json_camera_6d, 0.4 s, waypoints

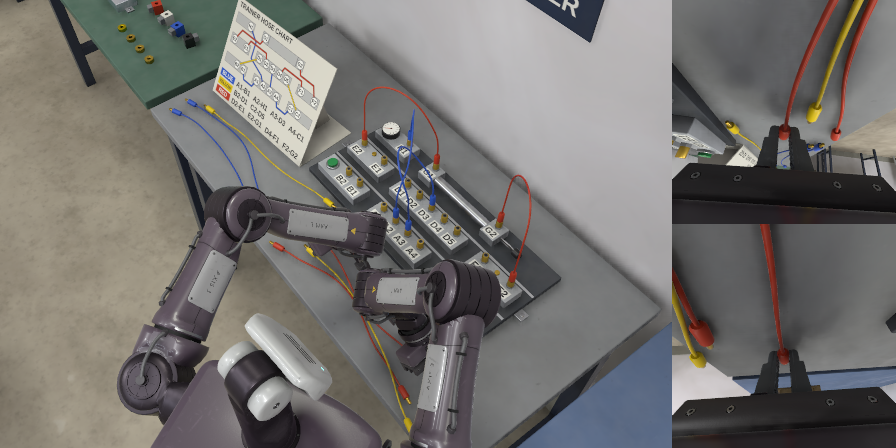R 221 319 1382, 47 83 32, 75 -56 36, 12. L -43 21 1599, -37 0 93, -79 54 -31, 12. Base. Camera 1333, -4 -59 -80
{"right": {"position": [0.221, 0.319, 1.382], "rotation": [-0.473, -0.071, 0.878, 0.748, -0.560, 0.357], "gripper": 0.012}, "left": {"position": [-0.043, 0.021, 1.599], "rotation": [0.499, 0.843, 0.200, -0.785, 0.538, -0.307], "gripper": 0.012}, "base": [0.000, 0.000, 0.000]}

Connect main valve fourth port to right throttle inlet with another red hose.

{"right": {"position": [0.239, 0.298, 1.361], "rotation": [-0.374, -0.451, 0.810, 0.857, -0.502, 0.116], "gripper": 0.000}, "left": {"position": [-0.032, 0.020, 1.533], "rotation": [0.850, 0.514, 0.114, -0.481, 0.846, -0.232], "gripper": 0.000}, "base": [0.000, 0.000, 0.000]}
